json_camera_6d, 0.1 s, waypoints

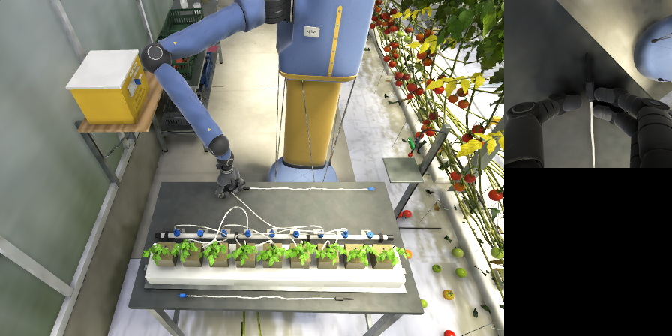R -106 126 1562, 4 65 76, 80 -47 37, 17, tips 0 -20 159, 15 19 160, -15 19 160. Base. Camera 2056, -4 -64 -77
{"arm": {"position": [-0.106, 0.126, 1.562], "rotation": [-0.598, -0.598, 0.534, 0.801, -0.475, 0.365], "gripper": 0.017, "thumb": [0.000, -0.020, 0.159], "index": [0.015, 0.019, 0.160], "middle": [-0.015, 0.019, 0.160]}, "base": [0.000, 0.000, 0.000]}

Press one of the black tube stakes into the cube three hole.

{"arm": {"position": [-0.107, 0.127, 1.565], "rotation": [-0.598, -0.598, 0.534, 0.801, -0.475, 0.365], "gripper": 0.017, "thumb": [0.000, -0.018, 0.159], "index": [0.015, 0.017, 0.160], "middle": [-0.015, 0.017, 0.160]}, "base": [0.000, 0.001, 0.000]}
